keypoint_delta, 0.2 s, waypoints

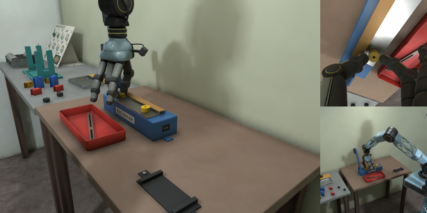R -135 257 820, 0 100 0, -42 0 -91, 23, tips 0 -23 175, 30 103 173, 0 23 178, -30 103 173. Camera 355, 0 36 93, 100 -1 0

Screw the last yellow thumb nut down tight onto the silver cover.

R500499500485501508515501491t500499500i500500500m500500500r500500500
